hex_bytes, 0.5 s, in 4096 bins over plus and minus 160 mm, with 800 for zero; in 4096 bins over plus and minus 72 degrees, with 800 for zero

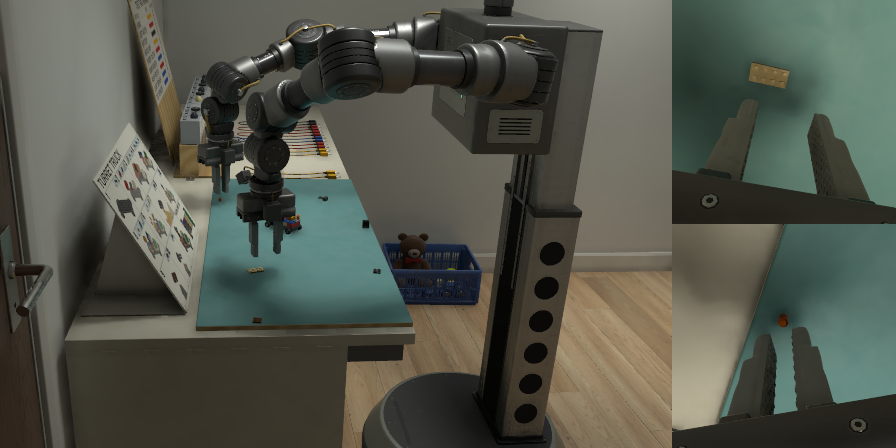R -274 617 1803, 0 100 0, 76 0 65, 14. L -119 601 1381, 0 100 1, 90 0 43, 38. Base. Camera 668, 2 36 93, 100 -4 0

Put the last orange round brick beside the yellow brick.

80F80587F800800800DFF800800800800800800A76800800800
